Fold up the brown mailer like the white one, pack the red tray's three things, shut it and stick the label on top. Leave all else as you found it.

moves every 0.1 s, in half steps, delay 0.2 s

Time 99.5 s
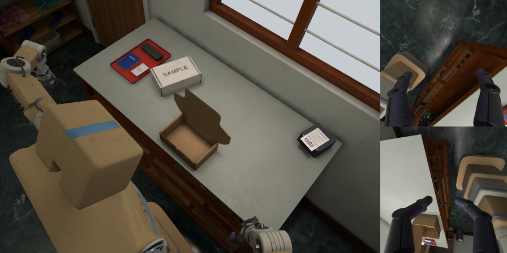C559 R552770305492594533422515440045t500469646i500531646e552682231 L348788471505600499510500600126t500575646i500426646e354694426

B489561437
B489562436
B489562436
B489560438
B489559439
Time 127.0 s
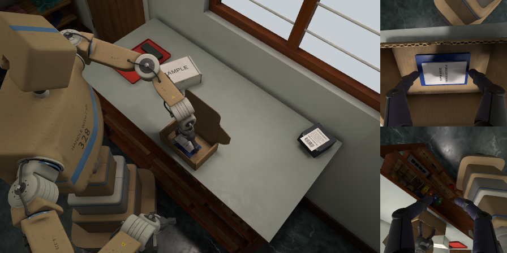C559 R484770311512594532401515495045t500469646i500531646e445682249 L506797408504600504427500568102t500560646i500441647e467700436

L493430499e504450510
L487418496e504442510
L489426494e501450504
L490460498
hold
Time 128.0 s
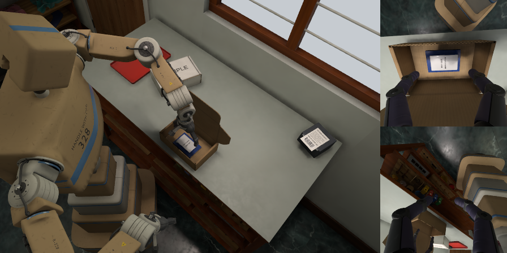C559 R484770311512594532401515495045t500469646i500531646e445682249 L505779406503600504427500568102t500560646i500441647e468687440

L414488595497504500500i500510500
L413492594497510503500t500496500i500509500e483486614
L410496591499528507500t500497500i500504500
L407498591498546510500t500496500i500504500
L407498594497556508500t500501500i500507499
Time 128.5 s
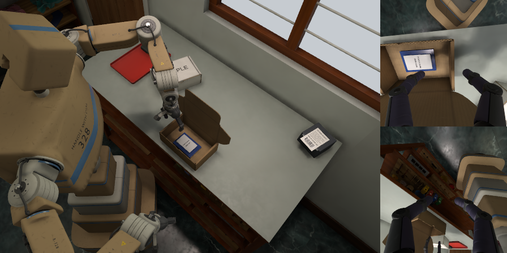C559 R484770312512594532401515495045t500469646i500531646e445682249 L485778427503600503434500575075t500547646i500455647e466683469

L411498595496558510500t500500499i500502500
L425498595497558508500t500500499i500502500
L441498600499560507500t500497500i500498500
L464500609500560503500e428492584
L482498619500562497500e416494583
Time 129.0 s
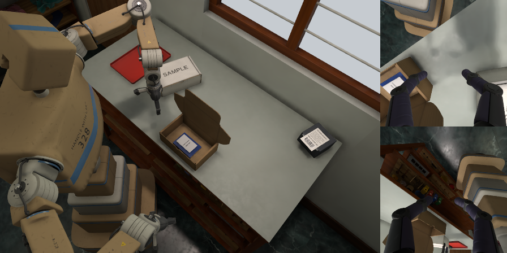C559 R484770312512594532401515495045t500469646i500531646e445682249 L466778451498600500478500598070t500545646i500458647e452683495

L493498624500562497500e410500577
L494498631501560496500e406504567
L490500633504548496500
L486498637507534496500
L482498641507524496500
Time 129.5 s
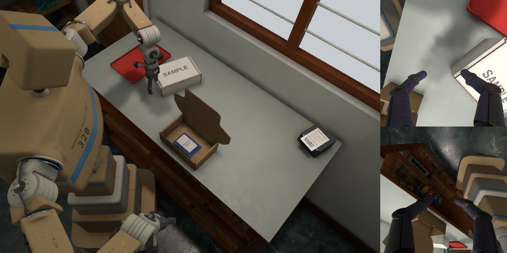C559 R484770312512594532401515495045t500469646i500531646e445682249 L463778483500600500528500596070t500543646i500457647e427683514

L477500651510522496500
L477500657510522496500
L477500657510520496500
L476502655510520496500
L476502647510522496500
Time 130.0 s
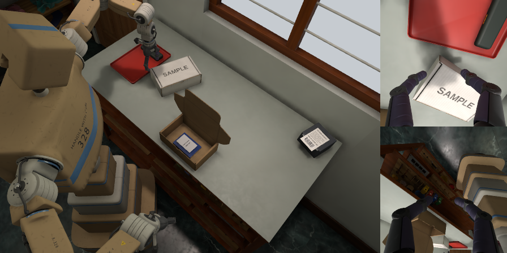C559 R484770312512594532401515495045t500469646i500531646e445682249 L458779522504600505546494588070t500543646i500457647e406688521

L477504634511522494500
L480504617511520494500
L485506596511520494500
L489510572510520496500
L495530544509518497500
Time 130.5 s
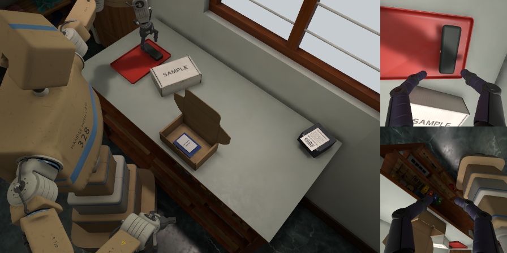C559 R484770312512594532401515495045t500469646i500531646e445682249 L452781554509599510561486578070t500543646i500457647e403690521

L500546520507514496500
L500536506
hold
hold
hold
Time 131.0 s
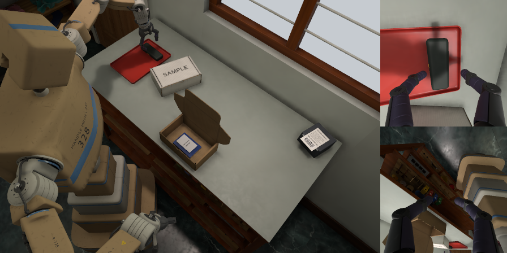C559 R484770312512594532401515495045t500469646i500531646e445682249 L452789561513598513568482571070t500543646i500457647e406692521

hold
L499496496
L500496494
L501494493
hold
hold
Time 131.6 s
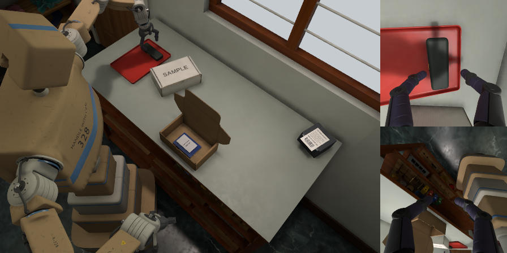C559 R484770312512594532401515495045t500469646i500531646e445682249 L452789560513598513568482571070t500543646i500457647e406692521

L496500499t500501500i500499500
L492518497t500503500i500498500
L486536494
L487540496500502500500e511520497
L494534497
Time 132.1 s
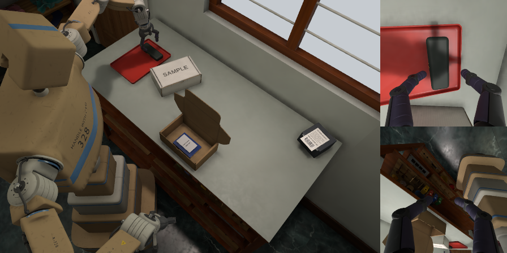C559 R484770312512594532401515495045t500469646i500531646e445682249 L451791560513598513568482571072t500545646i500456647e406693521

L496528499
L500520497500500500500
L497510497
hold
hold
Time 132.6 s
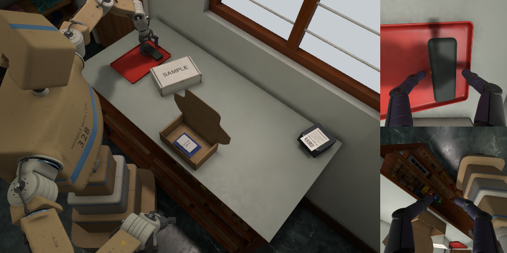C559 R484770312512594532401515495045t500469646i500531646e445682249 L450800560512598513569482571074t500546646i500455647e409697520

hold
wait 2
Lt500495500i500505500
hold
Lt500495500i500505500
Lt500495500i500505500
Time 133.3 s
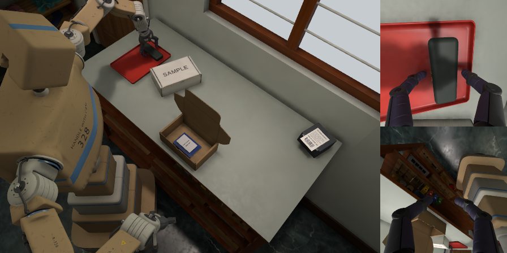C559 R484770312512594532401515495045t500469646i500531646e445682249 L450800560512598513569482571067t500542646i500459647e409697520

Lt500495500i500505500
Lt500495500i500505500
Lt500495500i500505500
Lt500495500i500505500
Lt500497499i500505499
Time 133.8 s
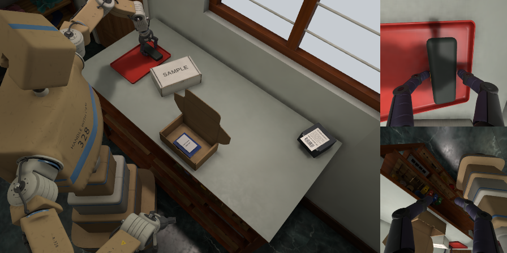C559 R484770312512594532401515495045t500469646i500531646e445682249 L450800560512598513569482571054t500535646i500465647e409697520

Lt500491498i500515497
Lt500484496i500525493
Lt500482495i500527492
L499488499t500481495i500527492
L499472499
L499444499
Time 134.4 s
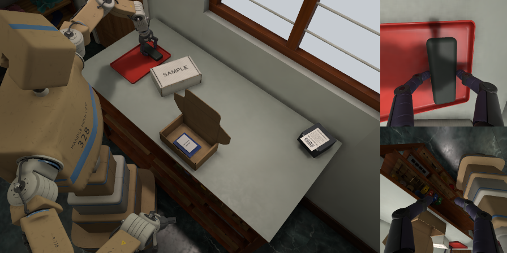C559 R484770312512594532401515495045t500469646i500531646e445682249 L450800560512598513569482571050t500534645i500467646e409696520

L497412497
L497398497
L499404496
L502432490499500501500
L506464477496500504500
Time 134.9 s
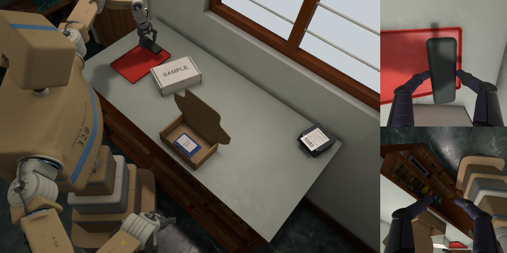C559 R484770312512594532401515495045t500469646i500531646e445682249 L450782560513598513568482571050t500533645i500467646e400691522

L508488456496500507500
L513494428494500506500
L517494403494500506500
L520496380494500506500
L523496363494500506500
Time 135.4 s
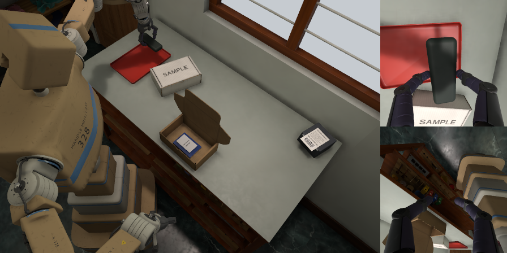C559 R484770312512594532401515495045t500469646i500531646e445682249 L453776549509599510569487571050t500533645i500467646e400691522

L524498350491498506500
L527496342491498506500
Re500500500 L526498338491500506500e577488487
L524498336491500506500e589484480
L520496343491500506500e598484471
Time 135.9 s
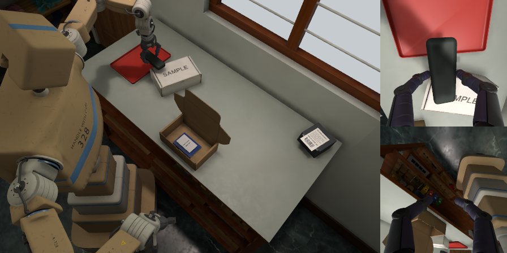C559 R484770312512594532401515495045t500469646i500531646e445682249 L459776513504600505569493572050t500533645i500467646e410690520

L517496352493500507500e605480461
L513496359494500506500e608482447
L506498366496500504500e604484437
L499498367496498504500e600478430
L503496374e597480416
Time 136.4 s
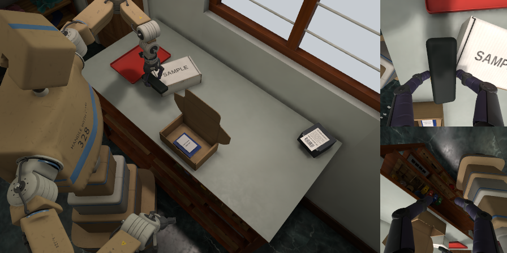C559 R484770312512594532401515495045t500469646i500531646e445683249 L464776475500600501569499572050t500533645i500467646e436685510

L512496384500500503500
L529498390501500499500
L549498396507500493500e576490389
L567498400510500487500e568480369
L582496403511500483500e555484362
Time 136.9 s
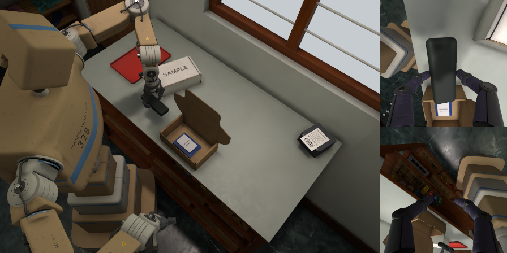C559 R484770312512594532401515495045t500469646i500531646e445682249 L468776445499600502569499573050t500533645i500467646e459682485

L586496410511500483500e538494376
L583498419510500485500
L580498430507500490500
L578498437
L576500446
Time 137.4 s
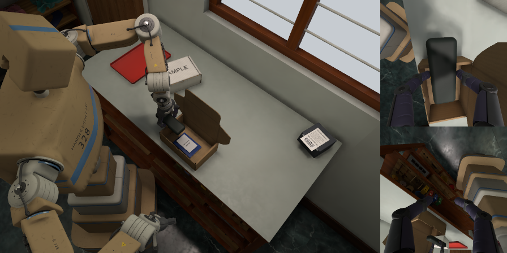C559 R484770311512594532401515495045t500469646i500531646e445683249 L490776421511599513567483572050t500533645i500467646e468680453

L573502451
L556502465
L527498485
L507498501
hold
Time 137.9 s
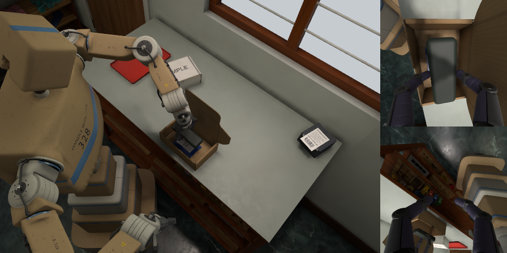C559 R484770311512594532401515495045t500469646i500531646e445683249 L507777408511598514567483572050t500533645i500467646e467685436

hold
L496534501
L496570501
L496574501
L497554503500500497500
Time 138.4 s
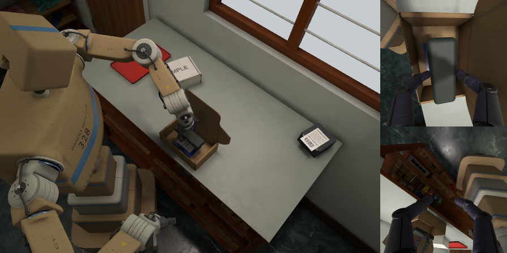C559 R484770311512594532401515495045t500469646i500531646e445683249 L507782408511598513567483572050t500533645i500467646e467690434

L496534504
L496522504
L497508503
hold
hold
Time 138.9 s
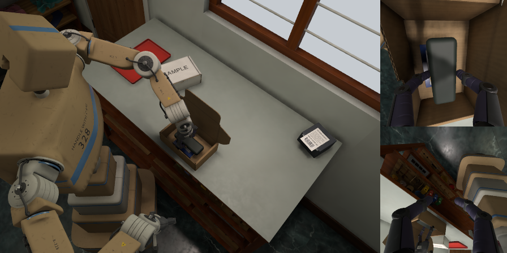C559 R484770311512594532401515495045t500469646i500531646e445683249 L507794409512598514567482572050t500533645i500467646e467697433

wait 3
L494498506
hold
hold
L496496504
hold
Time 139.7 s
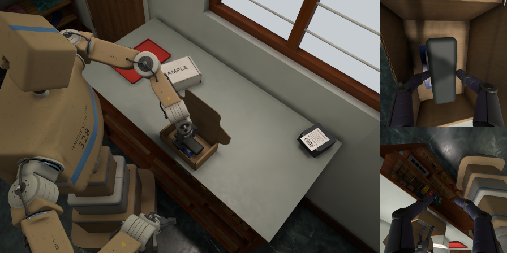C559 R484770311512594532401515495045t500469646i500531646e445683249 L507794409512598514567482572050t500533645i500467646e467697433

Lt500483496
Lt500492499i500513498
Lt500501500i500499500
Lt500502500i500498500
Lt500504500i500496500
Lt500506500i500495500
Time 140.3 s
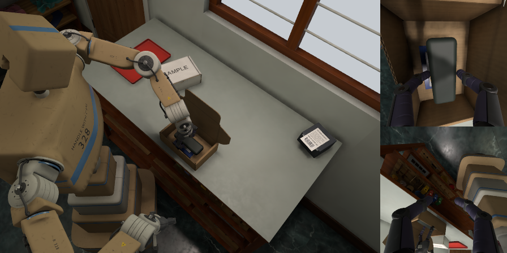C559 R484770311512594532401515495045t500469646i500531646e445683249 L507794409512598514567482572054t500535646i500465647e467697434

Li500495500
Lt500502500i500497500
hold
L496484501
L496464501
L493434499
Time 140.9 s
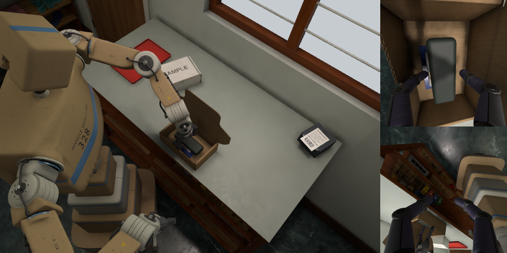C559 R484770311512594532401515495045t500469646i500531646e445683249 L507794409512598514567482572064t500541646i500460647e467696434

L489408494
L461416488494512500500
L420444484487532498500
L388472495483546497500
L378482513482550496500
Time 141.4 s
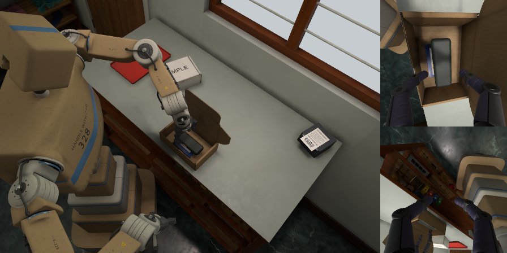C559 R484770311512594532401515495045t500469646i500531646e445683249 L502777407514598510571483568064t500541646i500460647e468683444

L386486536482546496500e489486603
L402486557484538498500e481494609
L421488580487534498500e466506631
L440490596487532498500e446514645
L452490614487532498500
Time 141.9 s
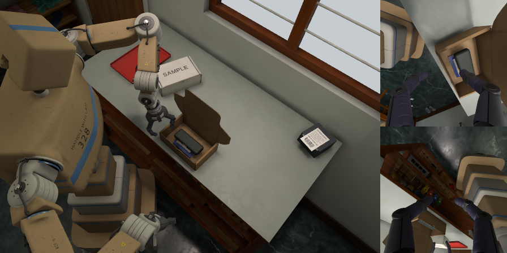C559 R484770311512594532401515495045t500469646i500531646e445683249 L476772414519598490591486539064t500541646i500460647e464680472

L465490633487532498500
L479492653490532498500
L495492675489532497500
L504494644492524497500
L502496579496512499500
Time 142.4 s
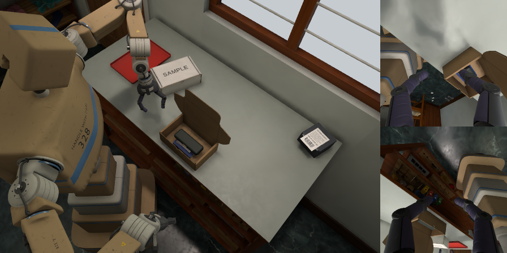C559 R484770312512594532401515495045t500469646i500531646e445683249 L467770446516595474598487513064t500540646i500460647e430686513

L501498521500504500500
hold
hold
hold
hold
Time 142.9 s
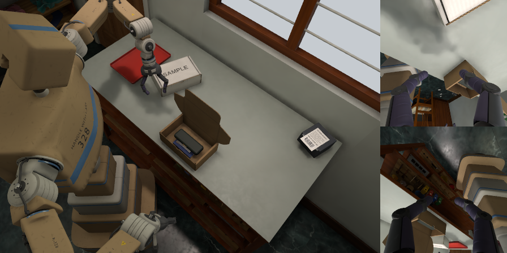C559 R484770312512594532401514495045t500469646i500531646e445683249 L468770461514594470599487505064t500540646i500460647e420687518

hold
L500498497
hold
hold
hold
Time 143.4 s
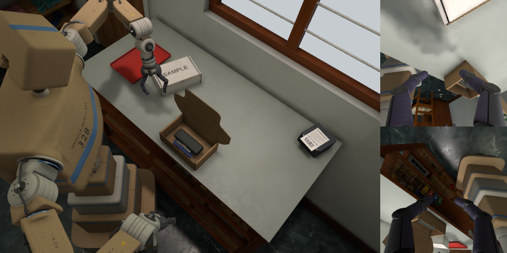C559 R484770312512594532401515495045t500469646i500531646e445683249 L468770461514594470599486505064t500540646i500460647e421687517

hold
B501497506
B503491516
L497498497 B505484529
B507478540
B508472550
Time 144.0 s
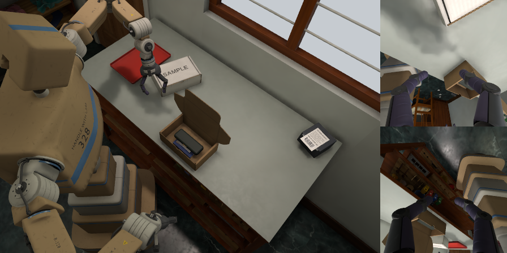C559 R486770313511594532401515492045t500469646i500531646e452683248 L466770461515594470599486508064t500540646i500460647e416687515

B510467561
B512463569
B514459575
B515456580
B516455583
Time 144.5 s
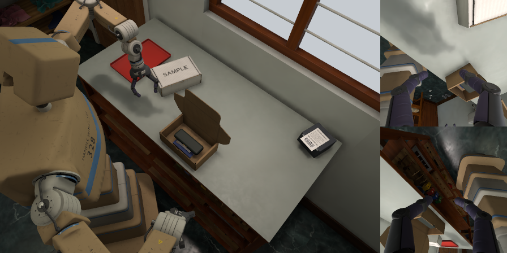C559 R504770317504594534405515472045t500469646i500531646e486683247 L455770458521594474595486528064t500540646i500460647e393687500

B516455583
B516455582
B515458578
B514460574
B512465565
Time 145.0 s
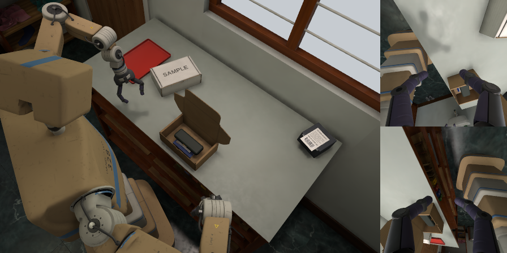C559 R529770330494594534417515446045t500469646i500531646e531683258 L440770451528594481583486554064t500540646i500460647e369687473

B510468558
B508473550
B506479538
B505485526
B503492514
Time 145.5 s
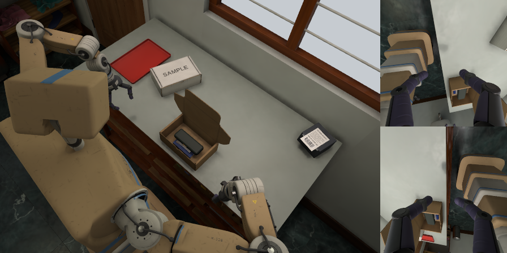C559 R543770343487594532431514429045t500469646i500531646e558683272 L431770443531594488570486571064t500540646i500460647e357687452

hold
hold
hold
hold
hold
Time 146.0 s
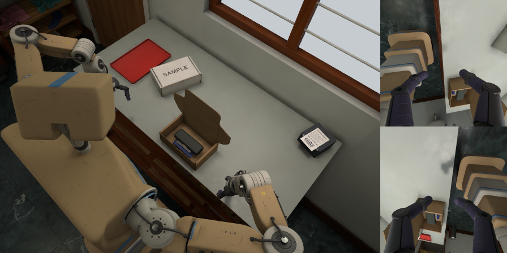C559 R545770346486594531433515427045t500469646i500531646e561683274 L429770442532594489567486573064t500540646i500460647e356687449

E497500
E479500
E448500
E413500
E386500
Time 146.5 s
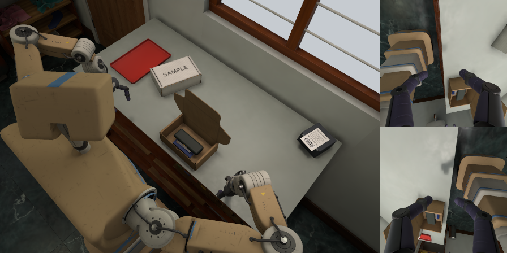C559 R545770346486594531433515427045t500469646i500531646e561683274 L430770442531594489567486573064t500540646i500460647e356687449

E375500
E383500
E408500
E444500
hold
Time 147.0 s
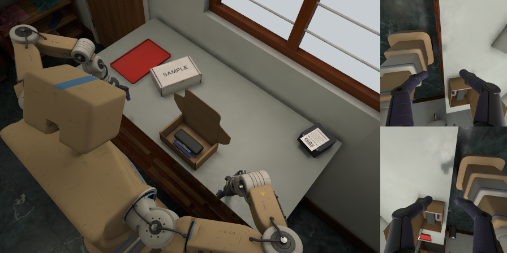C559 R545770346486594531433515427045t500469646i500531646e561683274 L430770442531594489567486573064t500540646i500460647e356687449

hold
hold
hold
hold
hold
R500478500496518522500t500494500i500505500 L559498487489502494500t500495500i500505500
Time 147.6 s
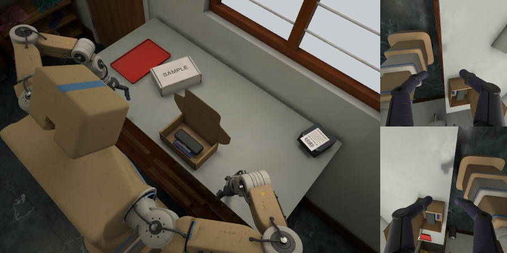C559 R545770346486594531433515427045t500469646i500531646e561683274 L430770442531594489567486573064t500540646i500460647e356687449

R503460503492534545500 L616500476479502486500
R507454507492544556500t500496500 L643502470474502483500t500495500i500505500
R505458509490544555500 L632502469473502482500t500495500i500505500
R502460511490542555500 L612502468473504482500t500495500i500505500
R501462516492542556500i500501500 L598504471473502482500t500498500
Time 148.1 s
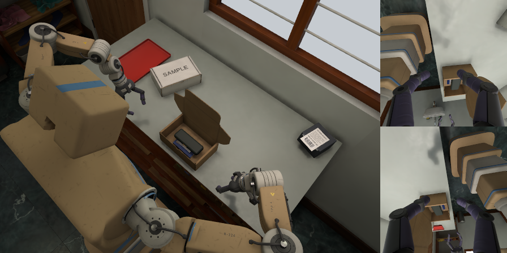C559 R546762348464587533416485448054t500464646i500535646e561682273 L455771436540588473567492574053t500534646i500465647e375690455

R500466521492544556500 L583508473473502482500t500492499i500512498e562534503
R502470523490544555500 L571512474475502482500t500496500i500506499e550534498
R502472528490544558500 L558518474481502485500t500501500i500499500
R501476531492542556500 L542524475488500490500i500495501
R500480533492544556500 L528540474
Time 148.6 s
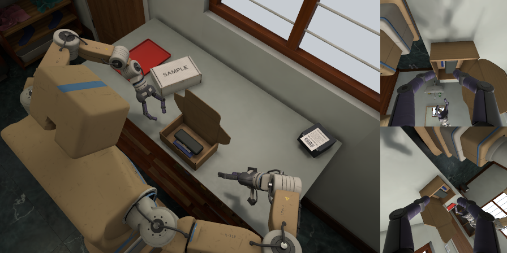C559 R546754354440566546422440484055t500464646i500536646e561687273 L476774429550573454569499573038t500528646i500474646e390698455

R500482535492544556500 L518552475
R500484538490544555500 L508542485
R500486541492544556500 L500526494
R498486542492546556500 L497514500500500500500
R497488544492546556500 L497510500
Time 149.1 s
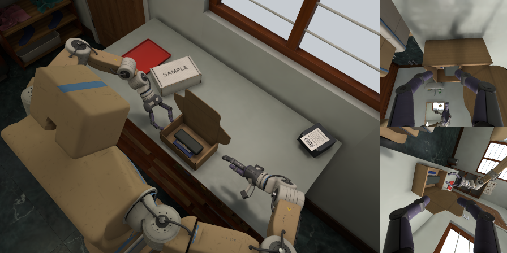C559 R547749364435539566460409514055t500464646i500536646e560698270 L481784424552571452568500573045t500531646i500470646e395705453

R496490547490544555500 L497506500
R496494549492544556500
R495496554492546556500e487542495 Lt500500501
R493496555492542553500
R493498563493522539500
